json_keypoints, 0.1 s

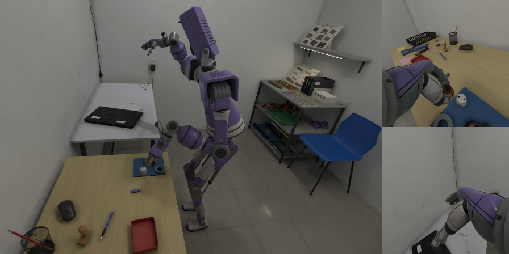R 391 -461 555, 74 8 -67, 31 -92 23, 96, tips 15 -12 123, 21 106 124, 4 106 125, -13 107 122. L 397 229 113, 34 -17 -93, -43 -90 1, 25, tips 15 -25 124, 23 -65 125, 7 -65 125, -11 -43 56. Base. Camera 432 1118 847, -23 -84 -50, -97 21 10
{"right": {"points": [302.1, -469.8, 635.7, 372.7, -407.0, 541.6, 408.4, -514.1, 568.5], "thumb": [14.9, -12.0, 123.1], "index": [21.1, 105.6, 124.2], "middle": [3.9, 106.3, 125.3], "ring": [-12.5, 106.7, 121.6]}, "left": {"points": [356.4, 249.4, 224.1, 387.3, 208.7, 113.2, 406.7, 249.4, 112.8], "thumb": [15.2, -24.9, 124.1], "index": [23.3, -64.7, 124.8], "middle": [6.6, -65.3, 125.4], "ring": [-10.7, -42.9, 55.5]}, "base": [0.0, 0.0, 0.000]}

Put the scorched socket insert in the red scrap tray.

{"right": {"points": [302.3, -469.5, 635.5, 372.8, -406.8, 541.4, 408.5, -513.8, 568.3]}, "left": {"points": [360.9, 299.7, 229.6, 397.6, 271.2, 117.9, 407.1, 300.0, 117.8], "thumb": [15.3, -32.8, 122.7], "index": [23.1, -61.3, 123.5], "middle": [5.6, -61.1, 123.3], "ring": [-10.2, -42.5, 55.8]}, "base": [0.0, 0.1, 0.000]}
